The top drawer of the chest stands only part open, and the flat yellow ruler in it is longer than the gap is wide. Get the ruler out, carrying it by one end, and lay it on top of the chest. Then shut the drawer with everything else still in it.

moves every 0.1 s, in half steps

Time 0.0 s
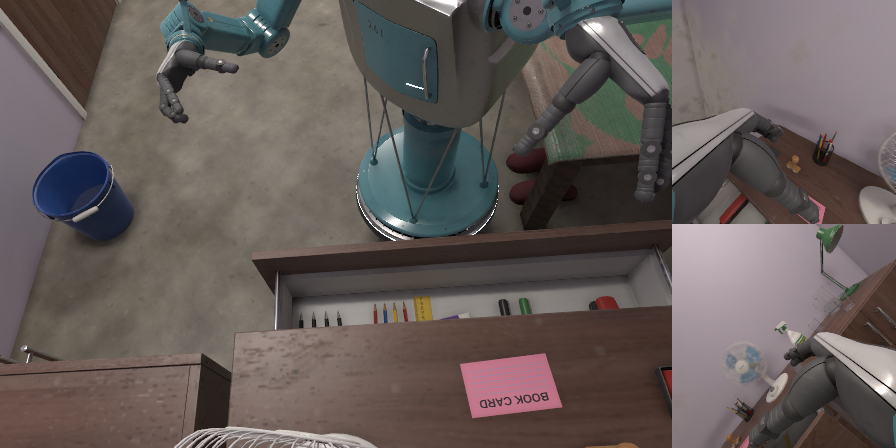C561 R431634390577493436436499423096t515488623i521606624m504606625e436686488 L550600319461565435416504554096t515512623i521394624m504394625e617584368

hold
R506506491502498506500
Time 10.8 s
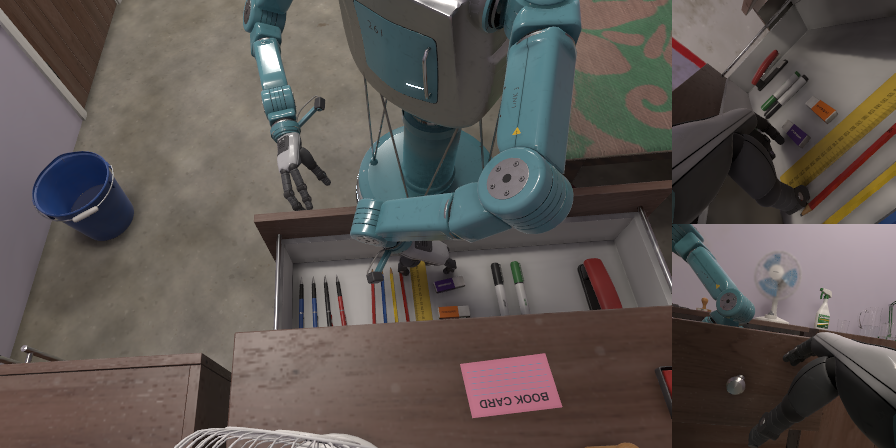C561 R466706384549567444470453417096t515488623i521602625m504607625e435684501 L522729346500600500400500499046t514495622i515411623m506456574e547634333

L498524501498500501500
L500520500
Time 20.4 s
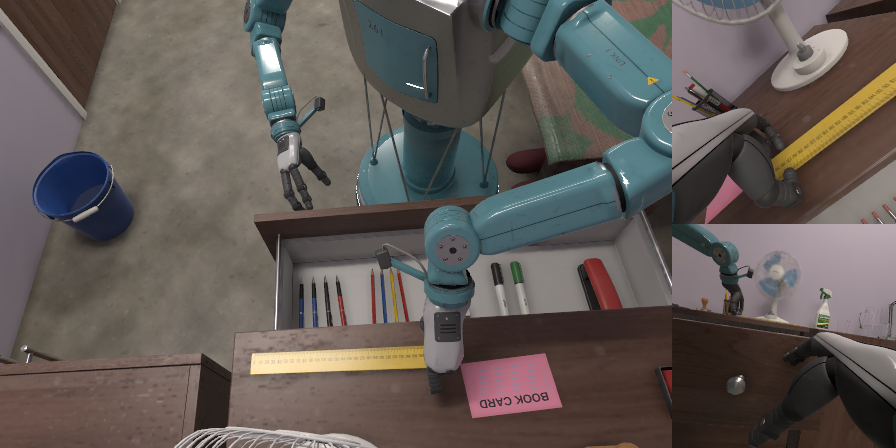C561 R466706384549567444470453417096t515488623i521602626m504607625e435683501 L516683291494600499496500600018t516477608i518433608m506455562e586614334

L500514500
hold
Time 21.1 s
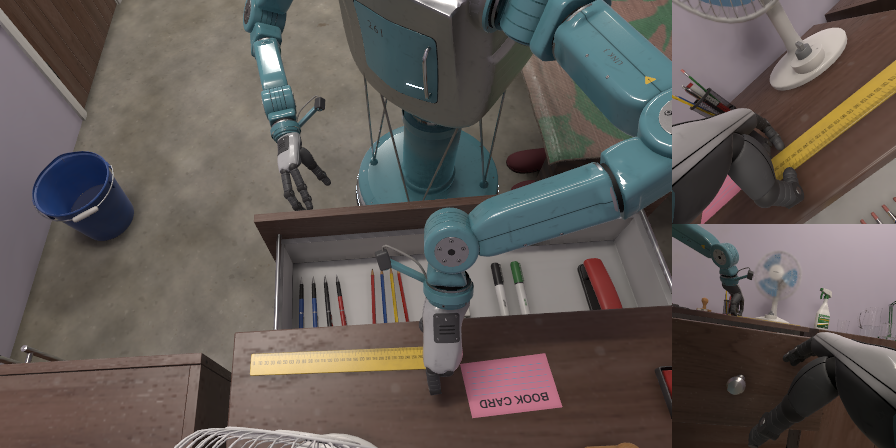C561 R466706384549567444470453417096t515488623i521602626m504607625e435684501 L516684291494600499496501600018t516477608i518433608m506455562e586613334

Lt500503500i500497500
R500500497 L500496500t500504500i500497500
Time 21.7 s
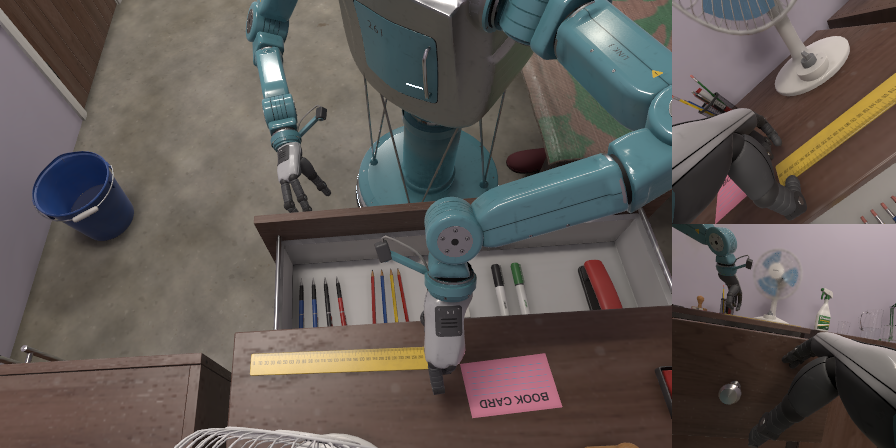C561 R467706375547567443470451418096t515488623i521598627m504600626e437686493 L516677292494600499496501600032t515486608i517422608m506456568e587611335

R507504392499504506500i500509497m500508499 L500434520m500500505
R507504390500504507500i500512496m500510499 L500430530m500501505
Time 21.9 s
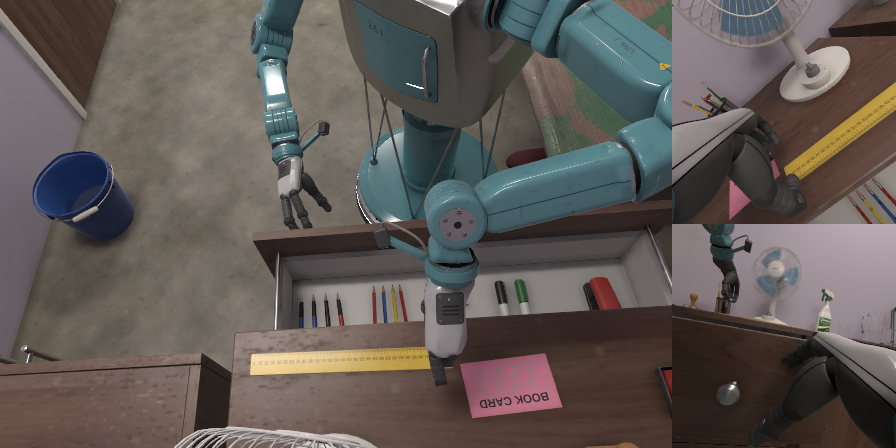C561 R467706364545567441469450419096t515488623i521598627m504600626e440688483 L516670294494600499496501600031t516485607i516422607m506456571e589609336

R507502392499504506500i500512496m500510499 L499424538
R505500394499502506500i500512495m500510498 L497426540
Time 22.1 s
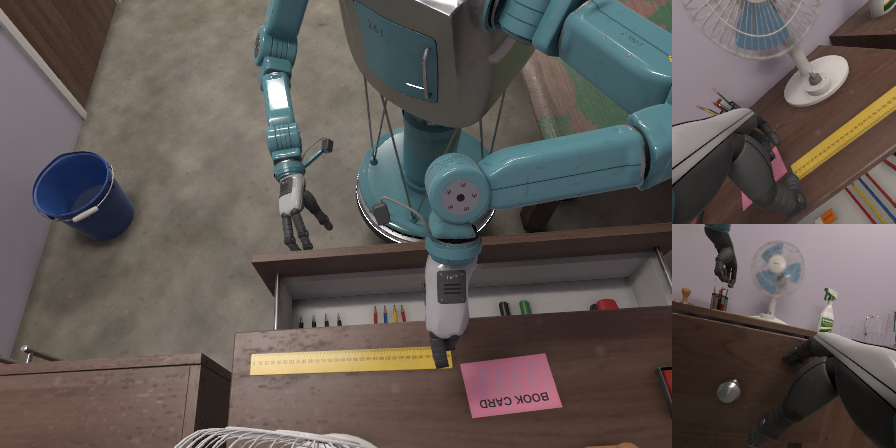C561 R468707354543568440469448420096t515488623i521600626m504602626e443688473 L516661298494600499496501600030t516485607i516422607m506457574e590607336

R505500394498502507500i500513495m500510498 L498442531
R505498394498504507500i500512495m500510498 L498458521e499476506
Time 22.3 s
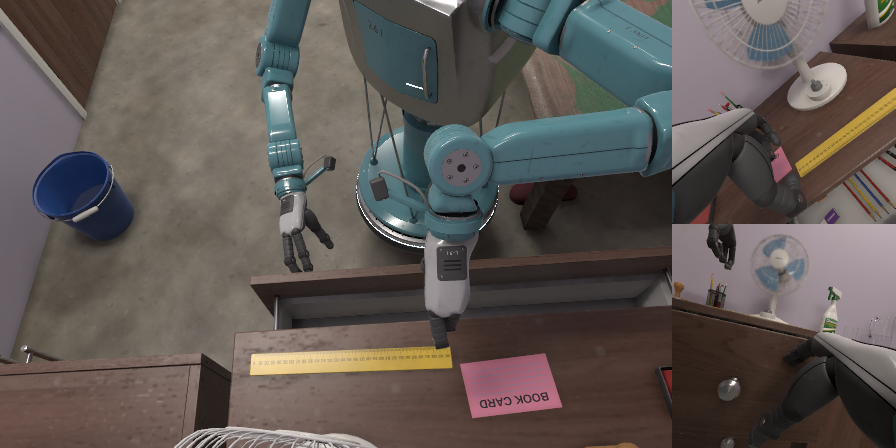C561 R468707343541568439470447421096t515488623i521602625m504604626e445686463 L516655302494600499496501600030t516485607i516422607m506457574e591605337

R504496395498506507500i500512495 L500478510e500486503
R505496399i500512495m500510498 Le500498500
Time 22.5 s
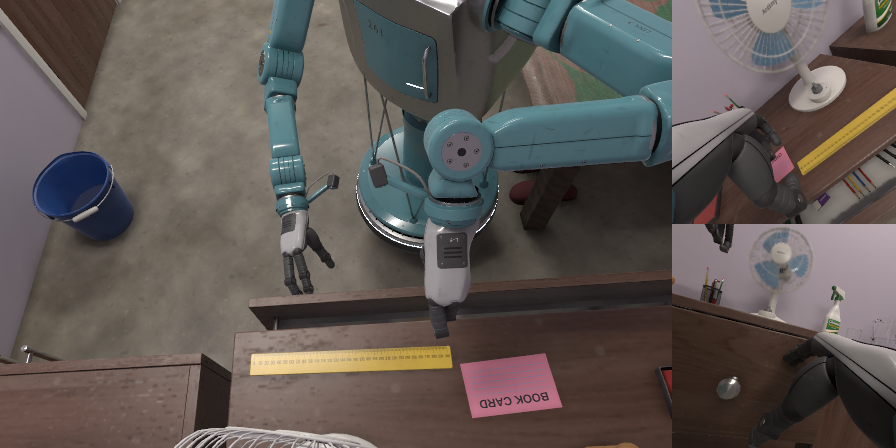C561 R469708333538569438469446422096t515488623i521603625m504605625e449682452 L516651304494600499496501600030t516485607i516422607m506457574e591603338

R503496418498502504500i500513495
R502494439
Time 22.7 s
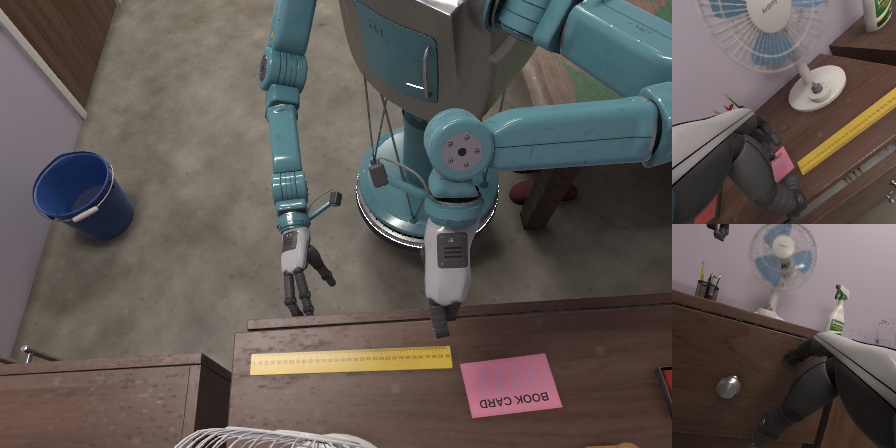C561 R469708324537569437470445422096t515488623i521606624m504607625e451677443 L516652304494600499496501600030t516485607i516422607m506457574e591604337

R501494454498502501500i501511495m499508498
R501494462
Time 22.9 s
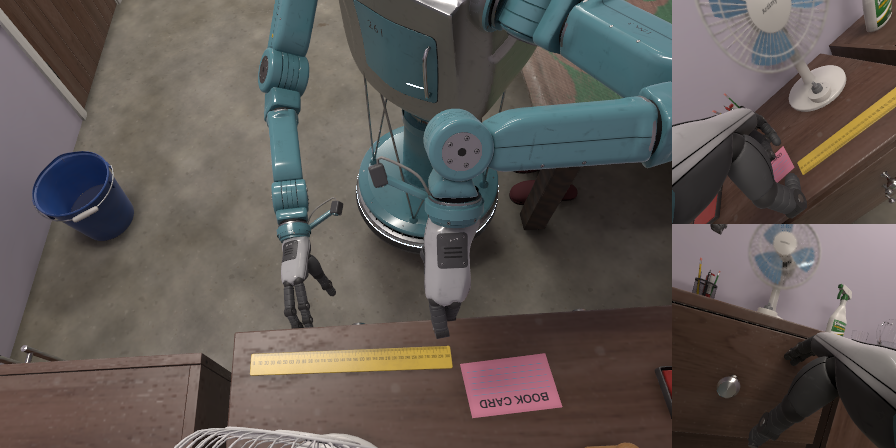C561 R469708321536569437470445422096t515488623i521606624m504607625e453674439 L516652304494600499496501600030t516485607i516422607m506457574e591604337

R501494462
R501494464m499507499 L500502500
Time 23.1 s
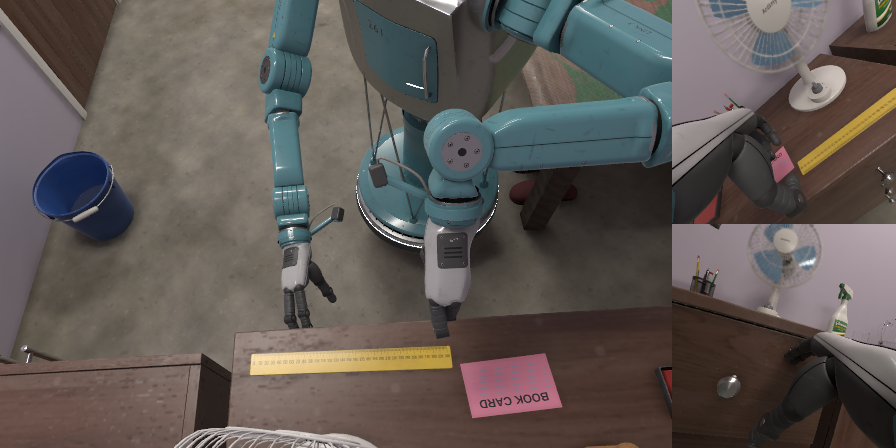C561 R469708317536569437469445423096t515488623i521606624m504607625e454670434 L516652304494600499496501600030t516485607i516422607m506457574e591604337

R499492476
R502496483
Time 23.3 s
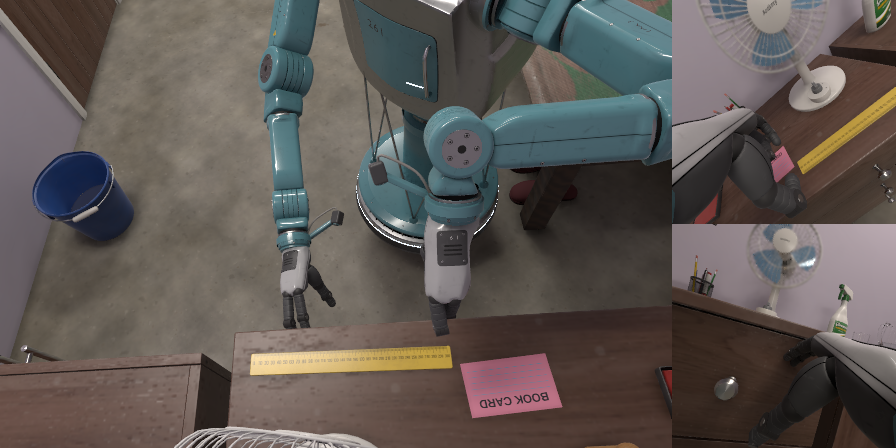C561 R469707315535568436469444423096t515488623i521603624m504605625e455668432 L516651304494600499496501600030t516485607i516422607m506457574e591604338

hold
Ri500516494m499512498
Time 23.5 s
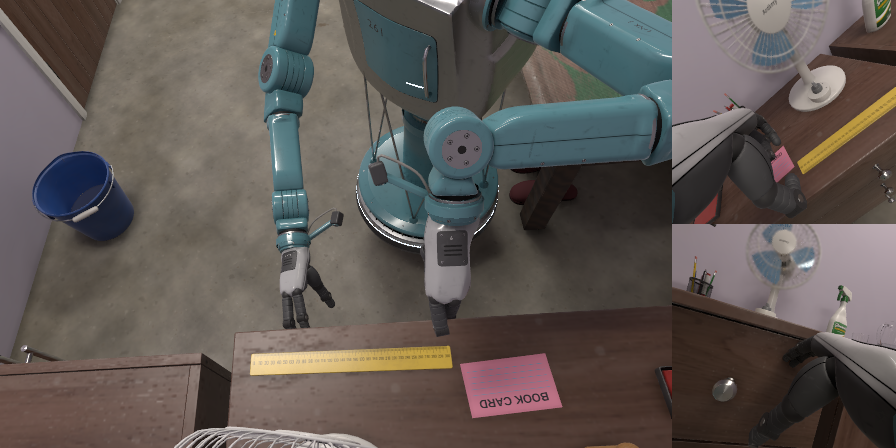C561 R469707315535567435469443424096t515488623i522601625m505603626e455668432 L516651304494600499496501600030t516485607i516422607m506457574e591604337

Ri500516493
Ri499517492m498514497
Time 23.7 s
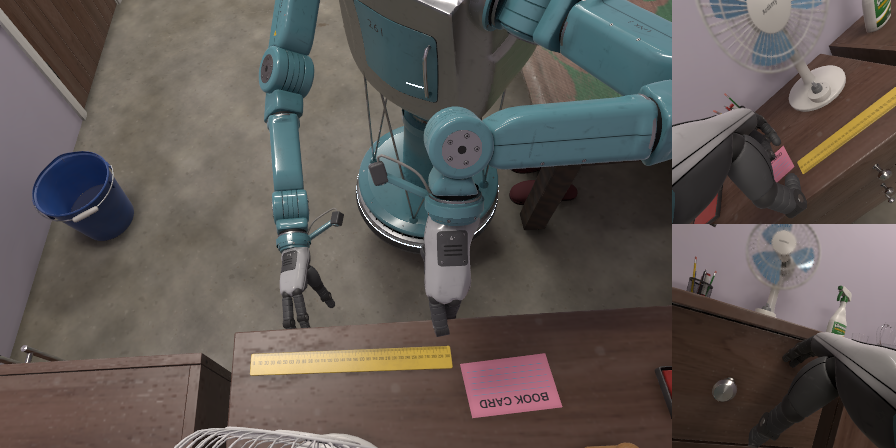C561 R469707315535567435469443424096t515488623i522601625m505603626e455668432 L516651304494600499496501600030t516485607i516422607m506457574e591604337

Ri499516492 L498504494
Ri499517492m498514497 L498506491
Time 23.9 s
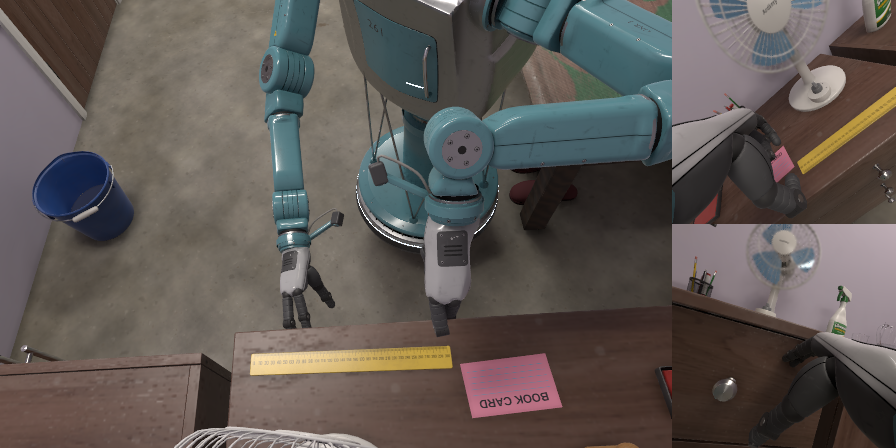C561 R469707315535567435469443424096t515488623i522601626m505603626e456668432 L516651304494600499496501600030t516485607i516422607m506457574e591604337

Ri499518491m498515497
Ri499519491
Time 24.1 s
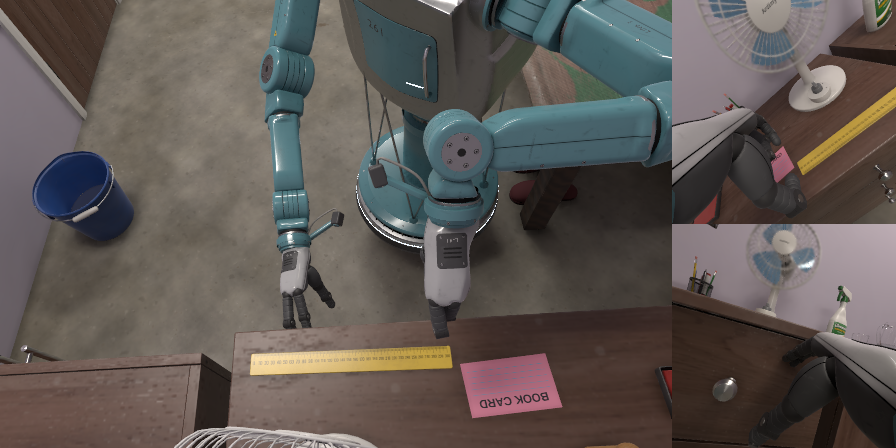C561 R469707315535567435469443424096t515488623i521601626m504604625e456668432 L516652304494600499496501600030t516485607i516422607m506457574e591604337

Ri499520490m498516497
hold
R505496494i499521489m498517496 Lt499504505i499496506
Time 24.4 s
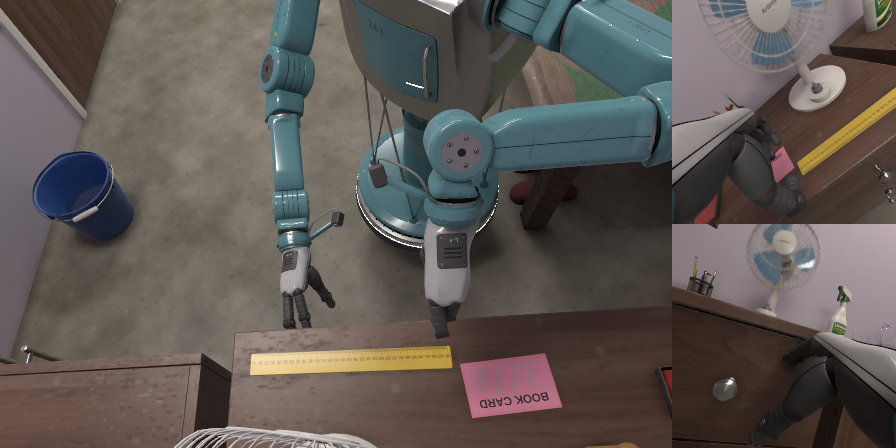C561 R469707315535567435469443424096t515488623i521602626m504604625e456668432 L516652304494600499496501600030t516485607i516422607m506457574e591604337

R506494515i499522489 Lt499508512i499490515
R503488540i499521489m498516496 Lt500512515i500487516
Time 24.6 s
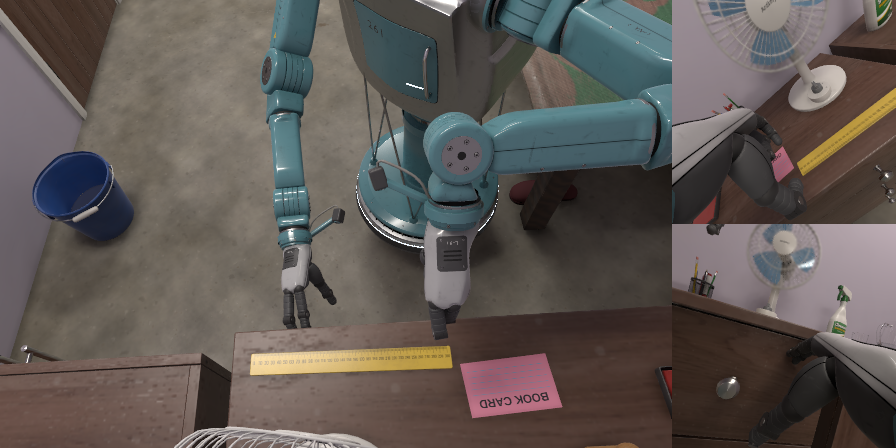C561 R470707317535568436469444424096t515488623i520616620m503616623e455671435 L516652303494600499496500600040t515490616i515413619m506457574e591604337

R496478565506496501500i500508495 Lt498511511i500491510
R493466578507496500500i501492504m501493502e457546582 Lt502507506i500496504
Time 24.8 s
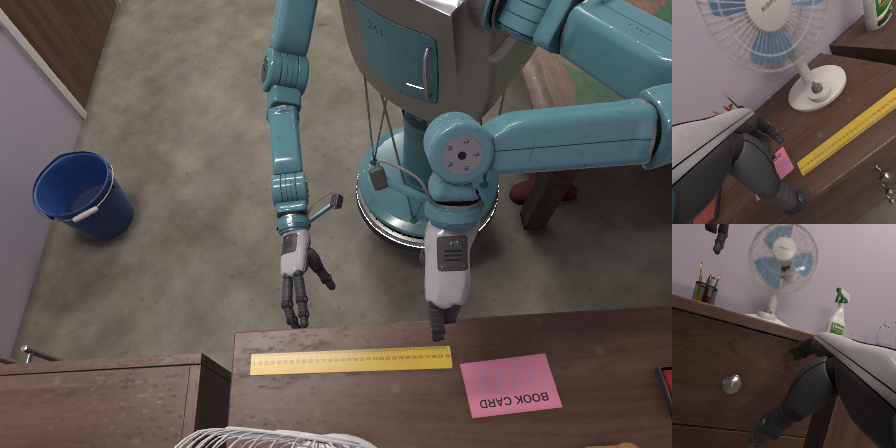C561 R469704325536569437470445422096t515488623i520618618m503620622e452677443 L516652303494600499496500600051t514498623i515407625m506457574e591604337

R492444573510496500500i501488506m501487504
R495426566512494499500i501490504m501488503e438500551 Lt503501501
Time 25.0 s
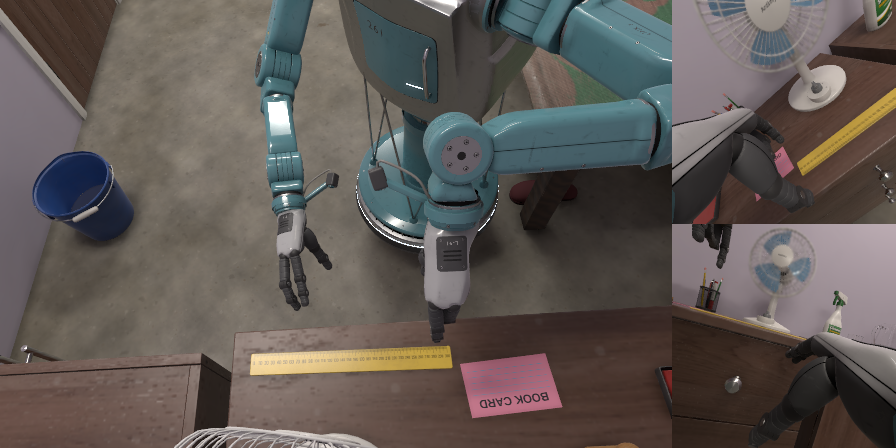C561 R468697333537572441471448420096t515488623i521609623m503611625e447681451 L516652303494600499496500600053t517499625i515407625m506457574e591604337

R494416562513492498500i500496502 Lt499501500
R495420556514492499500
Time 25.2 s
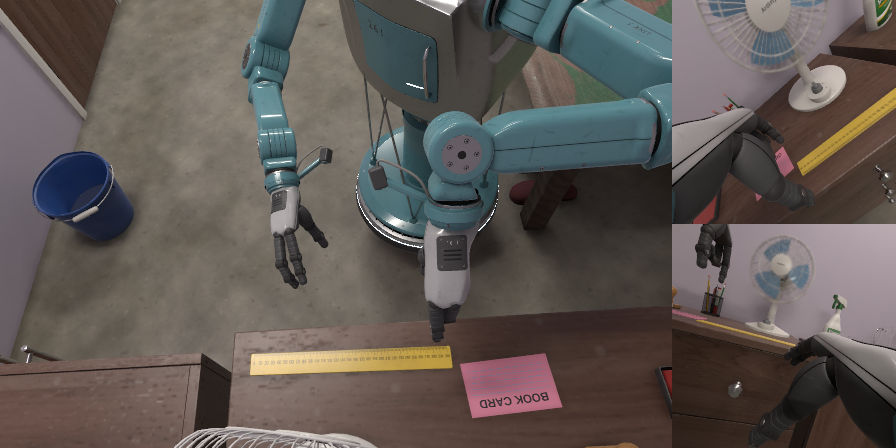C561 R468691338538573444472451417096t515488623i521606624m504607625e440679455 L516652303494600499496500600053t517500625i515407626m506457574e591604337

R498436544510494500500 Lt498500500
R499456528507496500500
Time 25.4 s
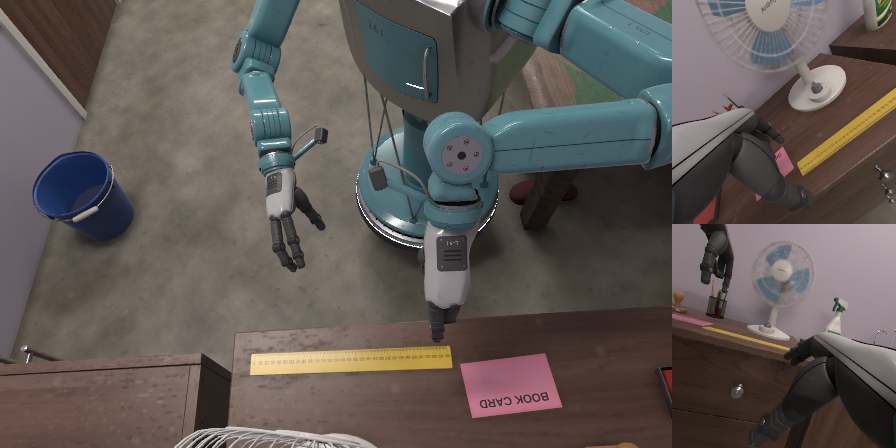C561 R468684343539576448474454415096t515488623i521606624m504607625e435677456 L516652303494600499496500600053t516500625i515407626m506457574e591604337

R498478514
hold
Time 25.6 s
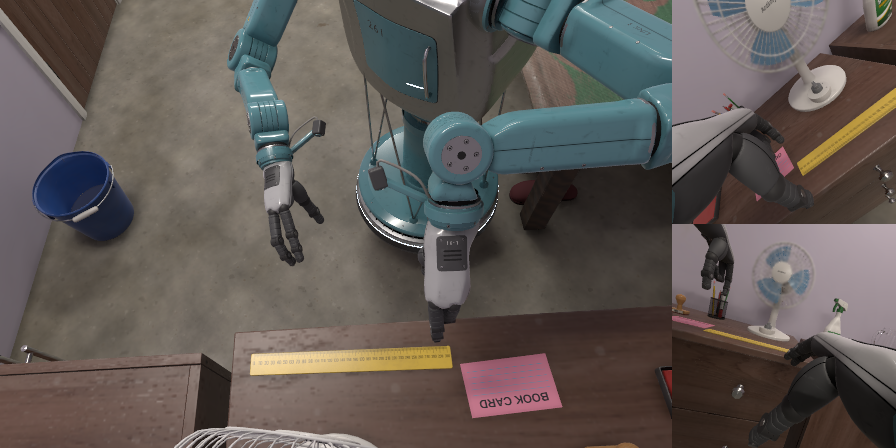C561 R467681345540577449475456414096t515488623i521606624m504607625e433676457 L516652303494600499496500600053t515500625i515407626m506457574e591604337

hold
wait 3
L500498503
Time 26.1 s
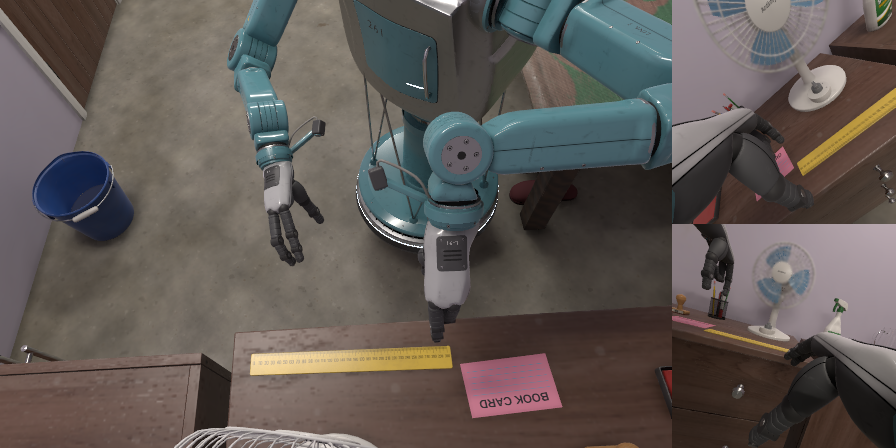C561 R467681345540577449475456414096t515488623i521606624m504607625e433676457 L516652303494600499496500600053t515500625i515407626m506457574e591604337

L501496504
hold
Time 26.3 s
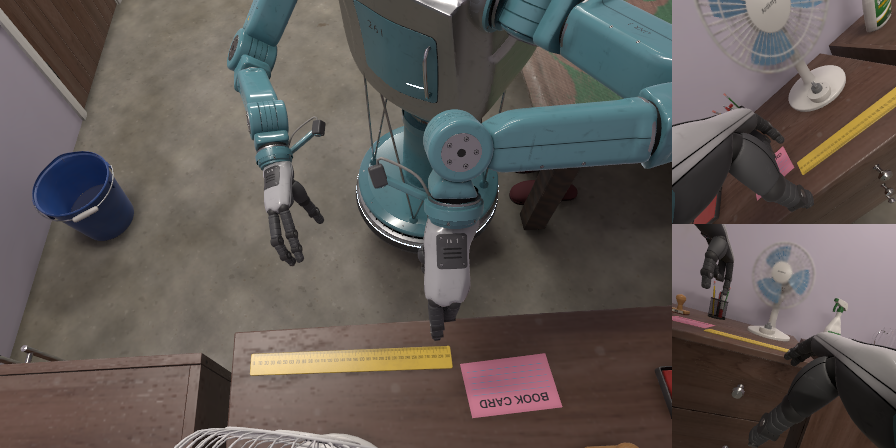C561 R467681345540577449475456414096t515488623i521606624m504607625e433676457 L516652304494600499496501600053t515500625i515407626m506457574e591604337

hold
hold
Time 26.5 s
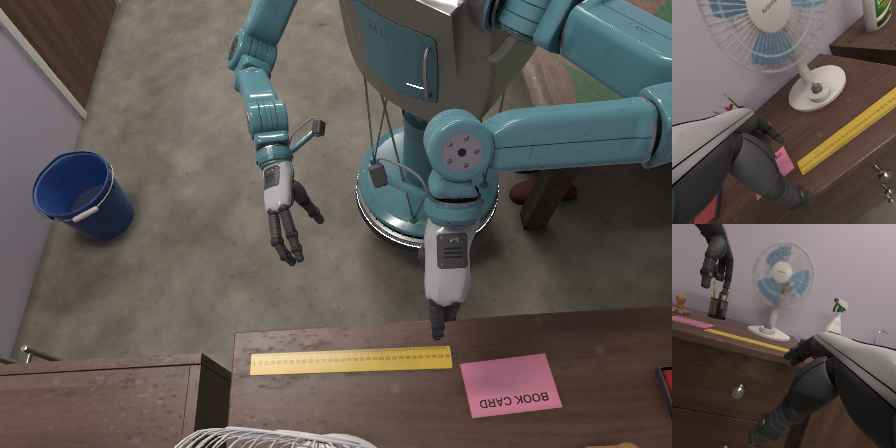C561 R467681345540577449475456414096t515488623i521606624m504607625e433676457 L516652304494600499496501600053t515500625i515407626m506457574e591604337

hold
hold
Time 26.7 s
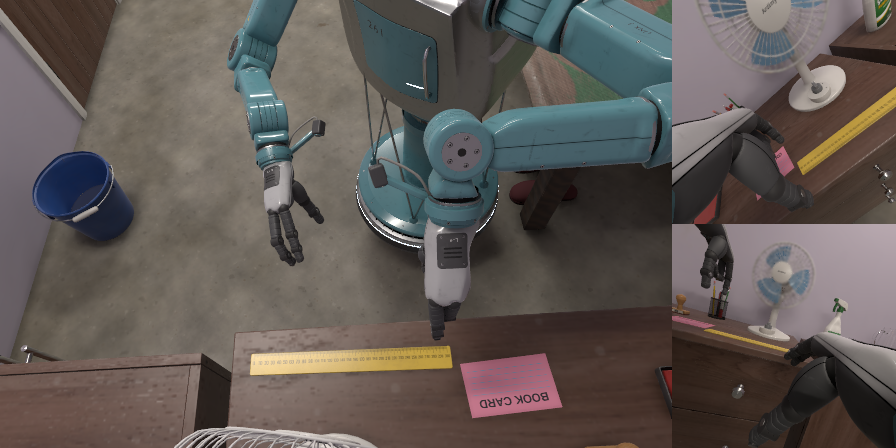C561 R467681345540577449475456414096t515488623i521606624m504607625e433676457 L516652304494600499496500600053t515500625i515407626m506457574e591604337

hold
hold
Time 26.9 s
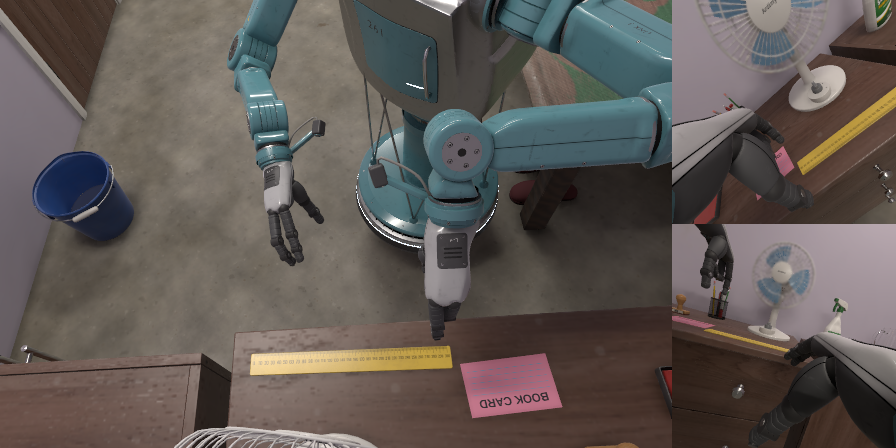C561 R467681345540577449475456414096t515488623i521606624m504607625e433676457 L516652304494600499496500600053t515500625i515407626m506457574e591604337

hold
hold
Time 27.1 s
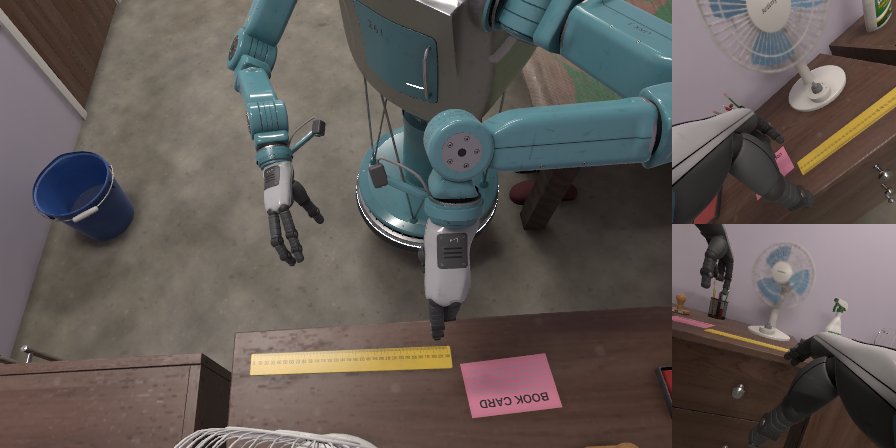C561 R467681345540577449475456414096t515488623i521606624m504607625e433676457 L516652304494600499496500600053t515500625i515407626m506457574e591604337

done
